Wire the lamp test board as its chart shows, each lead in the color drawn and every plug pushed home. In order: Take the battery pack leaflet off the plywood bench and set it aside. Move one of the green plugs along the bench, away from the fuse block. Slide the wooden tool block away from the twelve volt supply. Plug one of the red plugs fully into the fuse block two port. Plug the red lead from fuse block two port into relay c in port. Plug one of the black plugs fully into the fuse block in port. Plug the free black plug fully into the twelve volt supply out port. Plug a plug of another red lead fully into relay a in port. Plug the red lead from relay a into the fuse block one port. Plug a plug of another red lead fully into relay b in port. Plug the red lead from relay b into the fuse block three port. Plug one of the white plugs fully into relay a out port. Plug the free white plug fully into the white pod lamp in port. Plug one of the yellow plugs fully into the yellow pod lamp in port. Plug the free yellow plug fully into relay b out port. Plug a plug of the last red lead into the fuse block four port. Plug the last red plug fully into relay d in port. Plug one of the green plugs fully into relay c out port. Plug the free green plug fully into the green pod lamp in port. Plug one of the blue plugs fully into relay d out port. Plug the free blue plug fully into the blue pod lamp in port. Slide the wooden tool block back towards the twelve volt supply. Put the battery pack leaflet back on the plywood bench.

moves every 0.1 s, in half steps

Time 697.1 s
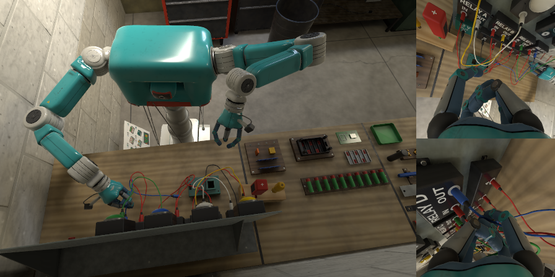C566 R429711273553573456524537590000t500522580i505500621m500493598r495500621e348680346 L516668319482580443476440424000t500478580i515500623m500508598r485500623e587631388

R493496510
R492498511500502503500
R492496511
R494496511
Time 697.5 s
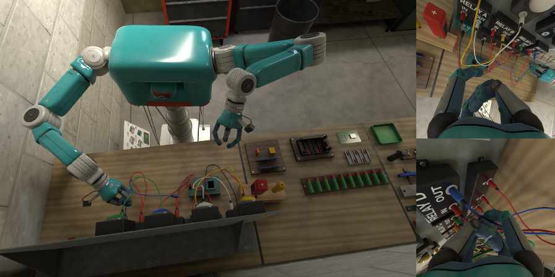C566 R427710275551573455525537590000t500522580i505500621m500493598r495500621e346679347 L516668319482580443476440424000t500478580i515500623m500507598r485500623e587631388

R494496511501502501500
R494496511500502503500
R493496510500502503500
R492498511
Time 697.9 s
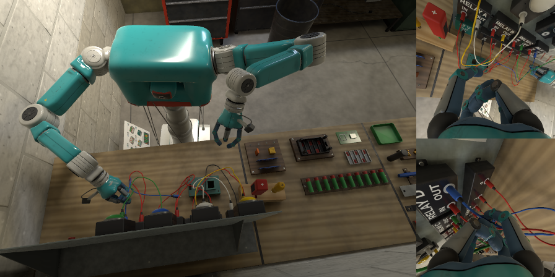C566 R426710277550574455525537589000t500522580i505500621m500493598r495500621e345678348 L516668319482580443476440424000t500478580i515500623m500508598r485500623e587631388

R493498513
R494496511500502503500
R494496511
R493496510
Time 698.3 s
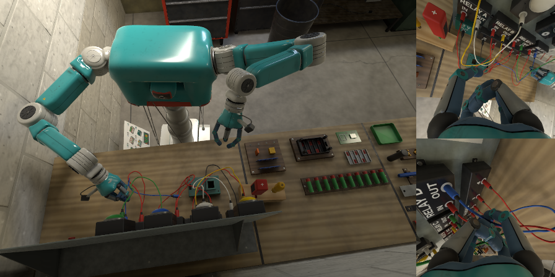C566 R425710279548575455525538589000t500522580i505500621m500492598r495500621e343678349 L516668319482580443476440424000t500478580i515500623m500508598r485500623e587631388

R492496511501502501500
R493496513
R494496511500502503500
R493496510
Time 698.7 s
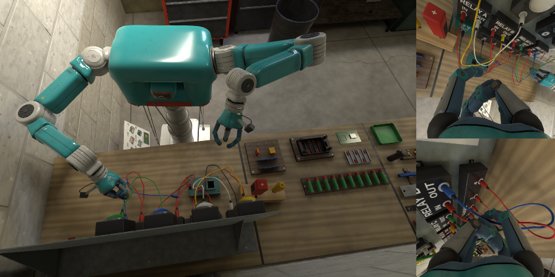C566 R423710282547576454526537589000t500522580i505500621m500493598r495500622e341677350 L516668319482580443476440424000t500478580i515500623m500507598r485500623e587631388

R493496510500502503500
R492496511
R493496513
R493496513501502501500
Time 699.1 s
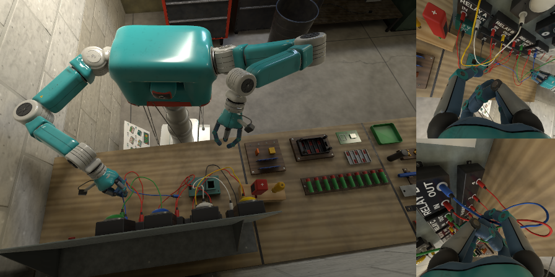C566 R422710284545577454527537589000t500522580i505500621m500492598r495500622e340677351 L516668319482580443476440424000t500478580i515500623m500508597r485500623e587631388

R493496510
R493496510500502503500
R493498510500502503500
R493496510500502503500
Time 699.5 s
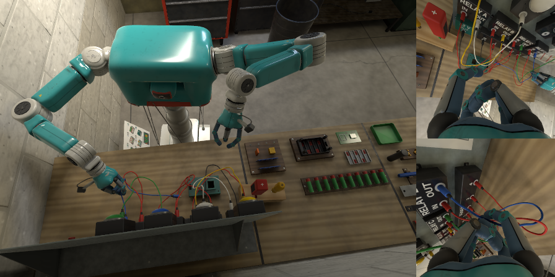C566 R420710285543577454527538589000t500522580i505500621m500493598r495500622e338676352 L516668319482580443476440424000t500478580i515500623m500507598r485500623e587631388

R493496513501502504500
R493496513501504504500
R493496510e492490506
R493498510501502501500
